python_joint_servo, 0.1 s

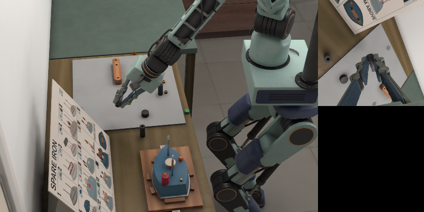R joints -59 29 -31 120 -42 19 -4, 525 171 904, 52 -19 -83, 82 -17 55, 15. Torso joints 321. Base. Camera 420 1418 1988, -1 -75 -66, -100 1 1
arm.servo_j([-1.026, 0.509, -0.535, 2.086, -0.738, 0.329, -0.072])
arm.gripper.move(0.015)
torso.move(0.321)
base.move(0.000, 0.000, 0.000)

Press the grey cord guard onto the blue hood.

arm.servo_j([-1.268, 0.547, -0.649, 2.088, -0.805, 0.417, -0.011])
arm.gripper.move(0.007)
torso.move(0.320)
